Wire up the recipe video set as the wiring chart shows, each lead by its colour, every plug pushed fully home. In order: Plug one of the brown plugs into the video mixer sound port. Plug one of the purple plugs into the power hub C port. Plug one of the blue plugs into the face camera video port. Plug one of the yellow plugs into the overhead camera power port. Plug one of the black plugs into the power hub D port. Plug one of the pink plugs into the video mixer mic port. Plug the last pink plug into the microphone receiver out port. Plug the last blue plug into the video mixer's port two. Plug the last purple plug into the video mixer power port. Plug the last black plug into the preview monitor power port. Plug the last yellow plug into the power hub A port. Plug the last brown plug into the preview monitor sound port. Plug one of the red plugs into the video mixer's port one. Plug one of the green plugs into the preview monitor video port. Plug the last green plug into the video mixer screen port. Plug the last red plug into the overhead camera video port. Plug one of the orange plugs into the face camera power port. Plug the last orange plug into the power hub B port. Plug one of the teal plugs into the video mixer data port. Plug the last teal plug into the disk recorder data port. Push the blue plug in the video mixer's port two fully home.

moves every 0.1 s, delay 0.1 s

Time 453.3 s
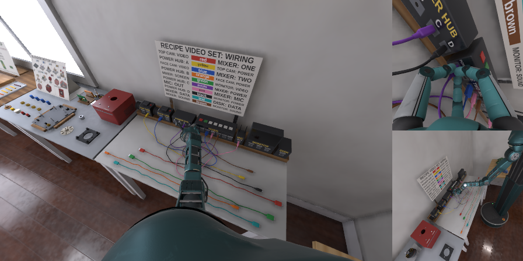C550 R500684407531550581590457493001t500488651i501500645m489507651e499640294 E482550

R500501499t500516492i489494492m520488487
R499501499t500506497i496498497m507496496
R500500499t500499500i500500499m499500500
Ri501501500
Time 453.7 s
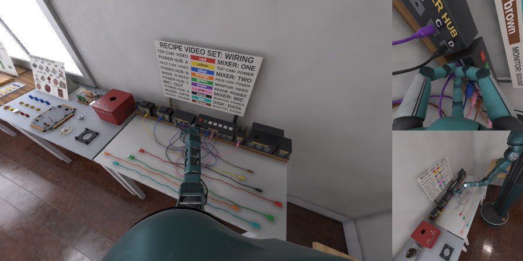C550 R499684405531549581590457492002t500487651i501501646m488507651e498641290 E482550

Rt500499499m500500499
R499501500
hold
R499500499t500501500
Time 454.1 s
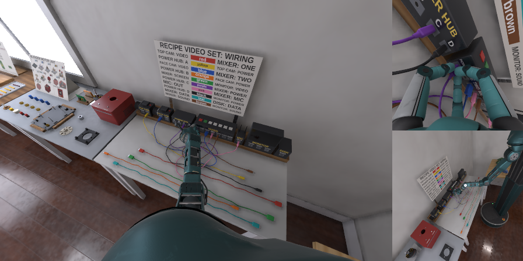C550 R499684405531549581590456492005t500485651i502501646m487508651e498641291 E482550

R500499498
R499498496
R498495495
R497490492
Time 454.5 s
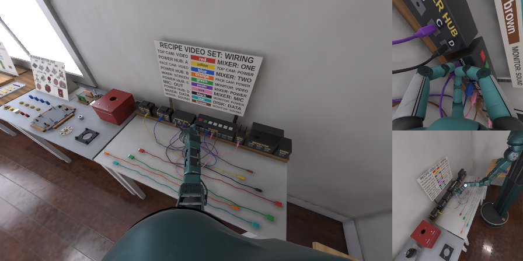C550 R499684404531549581590457492006t500485652i502501646m486508651e498642290 E482550

R496484490t500502499
R495480488t500501500i504503502
R496478487500501500500t500497501i509505504m498501501
R505486483500505500500t500496501i511506505
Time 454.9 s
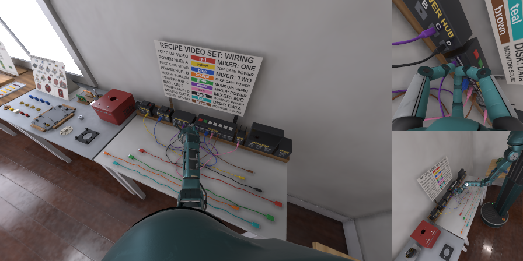C550 R498678400531549581590457492005t500486651i503501646m487507651e497644286 E482550

R515495480500511500500i509505505m497502502
R524500474499515500500i506504503m498501501
R528501471499517501500i504502502
R530502469500519501500t500499501
